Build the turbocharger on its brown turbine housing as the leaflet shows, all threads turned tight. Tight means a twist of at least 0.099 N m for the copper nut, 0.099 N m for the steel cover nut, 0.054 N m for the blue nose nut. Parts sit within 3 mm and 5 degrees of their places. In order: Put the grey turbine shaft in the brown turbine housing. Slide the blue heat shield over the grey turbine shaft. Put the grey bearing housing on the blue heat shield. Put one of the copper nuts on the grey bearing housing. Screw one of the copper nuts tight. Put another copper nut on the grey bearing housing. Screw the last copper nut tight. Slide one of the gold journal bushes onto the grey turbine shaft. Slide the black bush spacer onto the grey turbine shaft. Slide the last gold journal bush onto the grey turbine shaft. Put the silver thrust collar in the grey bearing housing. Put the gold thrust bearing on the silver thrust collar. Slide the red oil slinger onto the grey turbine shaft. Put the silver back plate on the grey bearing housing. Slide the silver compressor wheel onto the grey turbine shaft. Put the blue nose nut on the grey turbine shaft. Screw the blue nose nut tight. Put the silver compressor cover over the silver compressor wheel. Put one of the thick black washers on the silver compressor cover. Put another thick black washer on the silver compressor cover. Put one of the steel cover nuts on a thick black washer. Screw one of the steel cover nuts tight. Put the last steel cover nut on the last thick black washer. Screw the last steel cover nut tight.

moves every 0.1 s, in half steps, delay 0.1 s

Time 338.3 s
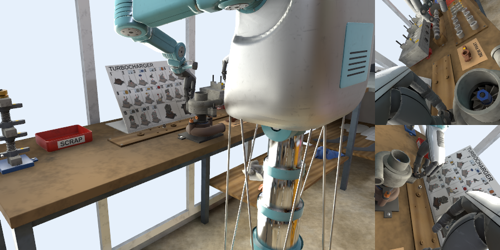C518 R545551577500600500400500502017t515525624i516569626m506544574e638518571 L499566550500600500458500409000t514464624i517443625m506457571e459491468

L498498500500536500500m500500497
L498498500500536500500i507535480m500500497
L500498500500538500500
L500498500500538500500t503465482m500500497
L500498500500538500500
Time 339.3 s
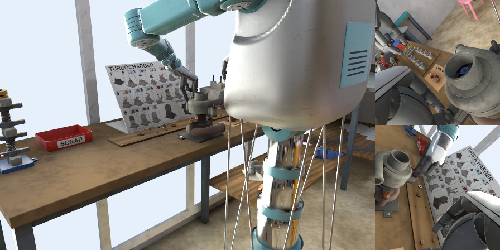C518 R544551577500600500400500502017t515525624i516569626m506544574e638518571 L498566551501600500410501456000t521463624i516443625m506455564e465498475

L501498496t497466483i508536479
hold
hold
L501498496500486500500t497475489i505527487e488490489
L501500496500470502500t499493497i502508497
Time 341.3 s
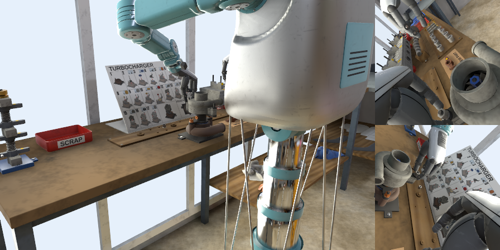C518 R545551577500600500400500502017t515525624i516569626m506544574e638519571 L498565550500600500435500424010t516471624i515435626m507456572e460493470

Lm500500502
Lt500498500i500503500
Lt499496500i500505500
Li500506500
Lt500496500i501506500
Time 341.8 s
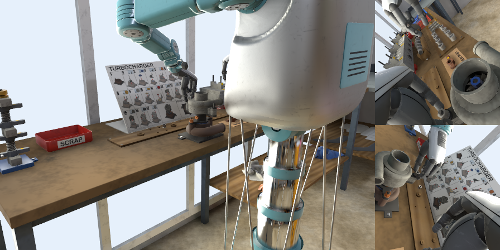C518 R545551577500600500400500502017t515525624i516569626m506544574e638519571 L498565550500600500436500423006t515469624i515439626m507456574e460492470

Lt500496500i500501499
Lt500496500i500500499
Lt500501500i500503499
Lt501488496i503517495m500500499
Lt503475489i506530487m500500497
Lt505465482i508537479
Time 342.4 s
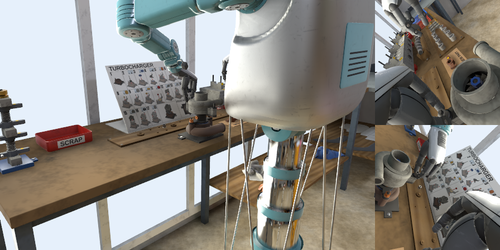C518 R545551577500600500400500502017t515525624i516569626m506544574e638519571 L498565550500600500436500423001t515464624i516442626m507456574e460492470

L498500498500502500500m500500497
L498500498500514500500m500500497
L500500500500526500500m500500497
L500500500500532500500i508536479m500500497
L500498498500534500500
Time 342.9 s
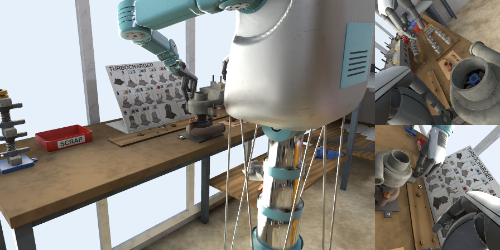C518 R545551577500600500400500502017t515525624i516569626m506544574e638519571 L498566550500600500429500430000t516464624i516443625m507456569e461494471

L500498498500534500500m500500497
L500500498500532500500
L501500496500532500500
L503498497498532500500t500467483m500500497
L503498497498520502500
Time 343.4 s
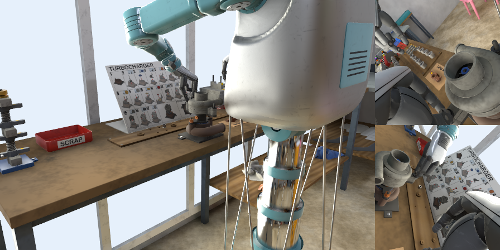C518 R545551577500600500400500502017t515525624i516569626m506544574e638519571 L498565551500600501411501454000t520463624i516442625m507456566e464498475

hold
L501498494500502500500t498467483m500499499
hold
hold
L501500496498512502500
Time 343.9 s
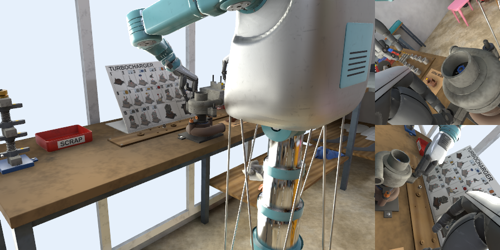C518 R544551577500600500400500502017t515525624i516569626m506544574e638519571 L498565551501600501408501462000t520463624i516442625m507455563e466498476

L501500496498522502500
L501498496500526500500t497467483i508537478
L501498496500526500500
hold
L501498496498506502500
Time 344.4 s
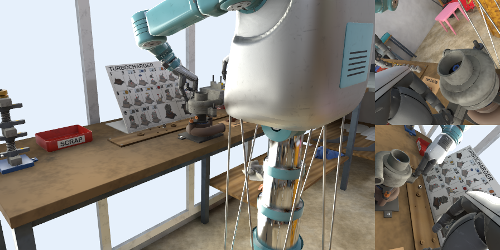C518 R545551577500600500400500502017t515525624i516569626m506544574e638519571 L498565551501600501402501478000t520463624i516442625m507455563e470499480

hold
hold
L501500496500512500500t496467483e508492512
L501498496500522500500
L501498496500518502500
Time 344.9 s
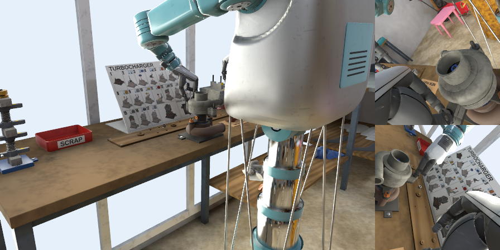C518 R544551577500600500400500502017t515525624i516569626m506544574e638518571 L498566551501600501401501483000t520463624i516442625m507455563e471498482

hold
hold
L499498496498510500500t495467483
L499498496498518500500
L499498496500514502500
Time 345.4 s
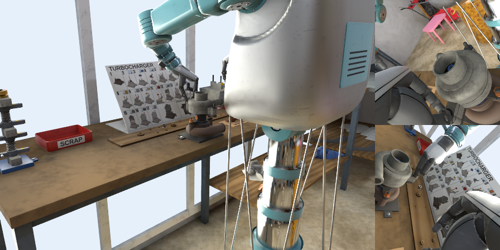C518 R544551577500600500400500502017t515525624i516569626m506544574e638518571 L498565551501600501400501493000t519463624i516442625m507455563e474498485

L499498496500506502500
hold
hold
L499498496498490502500t495468483i508538477
L499496496500482502500
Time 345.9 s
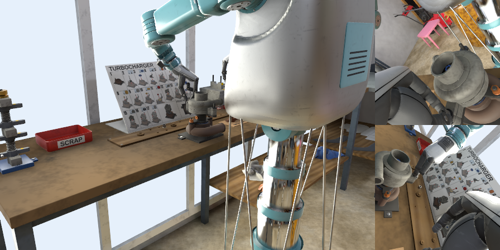C518 R545551577500600500400500502017t515525624i516569626m506544574e638518571 L498565551501600501400501499000t519463624i516442625m507455563e475498486

L499494496500496500500
L498496498500514500500
L500496498498514502500
hold
L498496498500502500500
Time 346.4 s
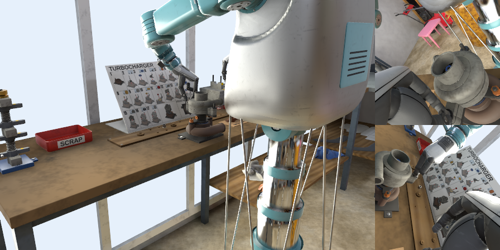C518 R545551577500600500400500502017t515525624i516569626m506544574e638518571 L499565550500600500400500499000t517464624i516442625m507455563e475498486

hold
Lt495467483
L498496498500498502500t498475489i506530485
L498498498500486502500t498491497i502511496
L498500498500472502500t500501500i500499500
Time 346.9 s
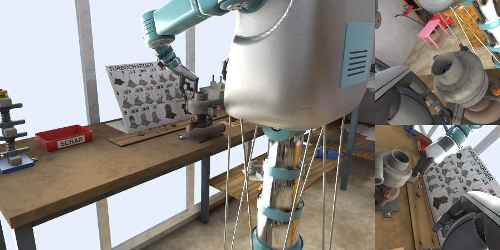C518 R545551577500600500400500502017t515525624i516569626m506544574e638518571 L499565550501600500400501499000t517464624i516442625m507455563e475498486

L498500498500464500500t500501500i500499500
L498500498500464500500t500502500i500498500e468494469
L500500498500478500500t500502500
L500498500500492500500t500505500i500496500m500500502
Lt499504500i499496499m500499504
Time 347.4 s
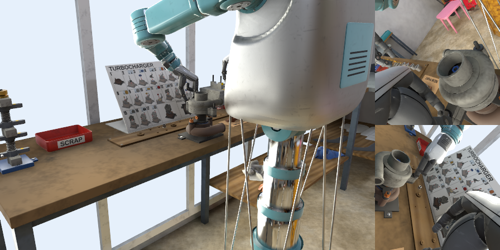C518 R544551577500600500400500502017t515525624i516569626m506544574e638518571 L499565550500600500404500473004t517466624i516439626m507455563e468498479

Lm500501505
Li500499500m499502507
Lt499501500m499502506
L500500500500498500500m500501505
L500502500500490500500m500500502
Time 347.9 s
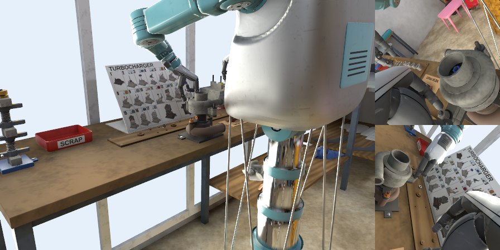C518 R545551577500600500400500502017t515525624i516569626m506544574e638518571 L498565550500600500404500472009t516470624i515435625m506457571e468498479

L500502500500478500500m500500502
L500500500500458500500
L500500500500440500500
L500500500500432500500e468470469
L500500500500430500500
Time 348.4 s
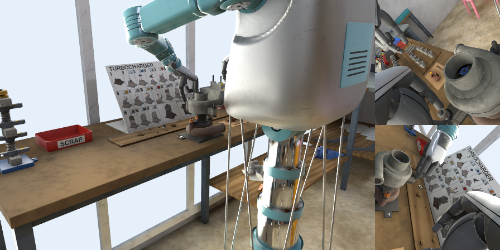C518 R545551577500600500400500502017t515525624i516569626m506544574e638518571 L498566550500600500416500445010t516471624i516435626m506457574e463497473

L500500500500432500500
L502502500500438498500e488484487
L502500500500444498500e494520480
L500500500500456498500e498534481
L497498503500472500500t500498501i500504500
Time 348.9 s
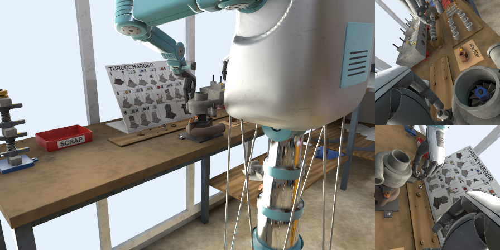C518 R545551577500600500400500502017t515525624i516569626m506544574e638518571 L499566550500600500460500408010t516471624i516435626m506457574e459491468

L500500502500486500500t499496501i500506500
hold
Lt500494500i501506500
Lt500493500i501506500
Lt500495499i500501499
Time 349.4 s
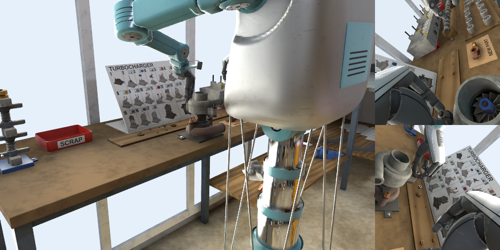C518 R545551577500600500400500502017t515525624i516569626m506544574e638518571 L499566550500600500473500404003t515467625i516441626m506457574e459494467

Lt501488496i502512496m500500499
Lt503475489i505525488m500500497
Lt505464481i508536479
Lt505463481i508536479m500500497
L500500500500504500500i508536479m500500497
L500500500500516500500m500500497
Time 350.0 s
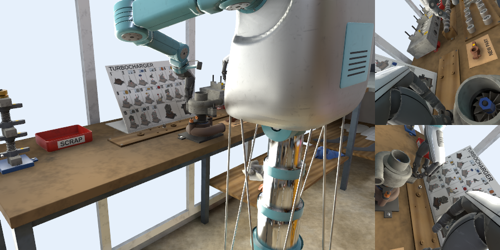C518 R545551577500600500400500502017t515525624i516569626m506544574e638518571 L498566550500600500473500404000t516464624i516443625m506457571e459494467

L500500500500528500500m500500497
L500500500500532500500m500500497
L500500500500532500500
L500500498500532500500t501464481m500500497
L502500498500528500500
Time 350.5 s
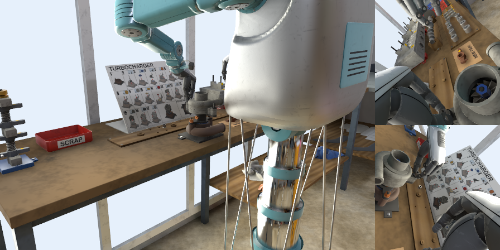C518 R544551577500600500400500502017t515525624i516569626m506544574e638518571 L498566550500600500450500414000t519464624i516443625m506456567e459491469

L502500498498518500500
Lm500499498
hold
Lt497465481
L502500498500496500500
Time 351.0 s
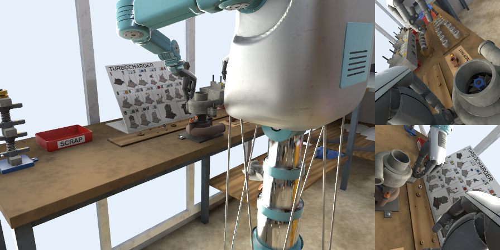C518 R544551577500600500400500502017t515525624i516569626m506544574e638518571 L498566551500600500441500419000t520463624i516443625m506455563e460493469

L502498498500486500500
L502496498500484500500
L502496498500502502500
L502496498500518500500
L502496498500514500500t497465482i508537478
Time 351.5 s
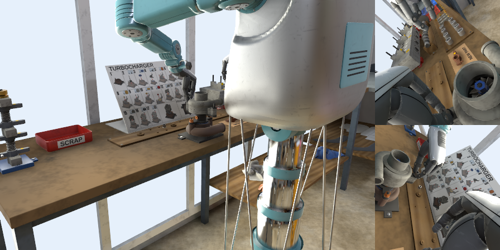C518 R544551577500600500400500502017t515525624i516569626m506544574e638518571 L498566550500600500444500417000t519463624i516442626m506455563e459492469

hold
hold
L502500498500486500500t497476490i505526488e497484503
L502502498500470500500t499494498i501507498
L502500498500464500500t500501500i500499500
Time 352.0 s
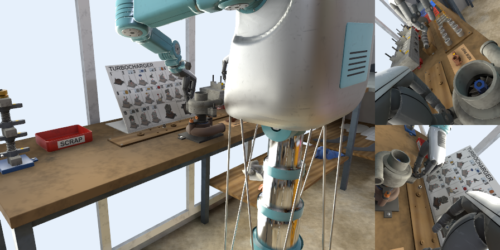C518 R544551577500600500400500502017t515525624i516569626m506544574e638519571 L498566550500600500447500415000t519464624i516442626m506455563e459491469

L502500498498466500500i500498500
L500500500500478500500t501501500i500498500
L500500500t501501500i500498500
Lt499506499i499495499m500500502
Lt497506499m500501505
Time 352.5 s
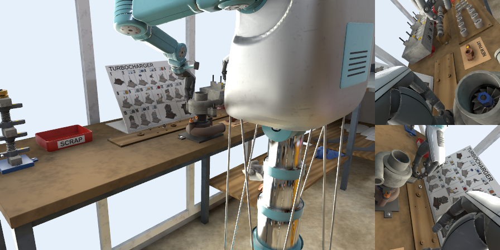C518 R545551577500600500400500502017t515525624i516569626m506544574e638519571 L498566550500600500464500407005t519467625i516439626m506455563e458490469

Lt497504500m500501504
Li500499500m500501507
L500498500t498499500
L500488500t499499500m500500505
L496478501500498500500
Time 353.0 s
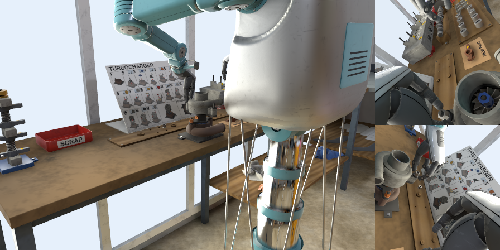C518 R545551577500600500400500502017t515525624i516569626m506544574e638519571 L499565550500600500464500407010t516471624i515435625m507457572e458490469

L483484504500496500500m500500502
L465502509500492500500
L443532518500484500500e503510503
L425558525500480500500
L417572525500478500500
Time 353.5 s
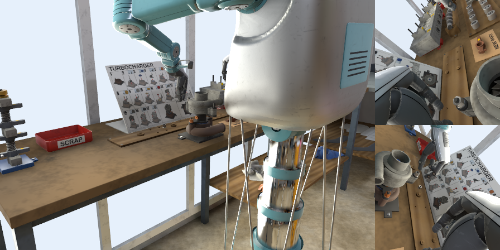C518 R545551577500600500400500502017t515525624i516569626m506544574e638519571 L489567553500600500473500404010t515471624i515435625m507457574e458489468

L417574525500478500500
L432568520500482500500
L454560515502488502500
L476548507502494502500
L491534502
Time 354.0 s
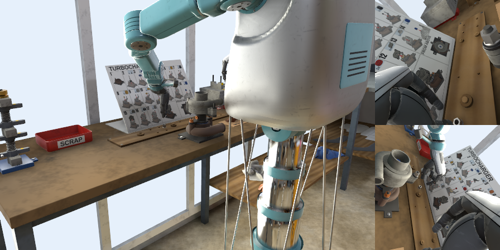C518 R545551577500600500400500502017t515525624i516569626m506544574e638519571 L472585558500600500488500401010t515471624i515435625m507457574e464501472

L500518502
L500506502
hold
hold
L502506498500512500500
L502514498500526500500
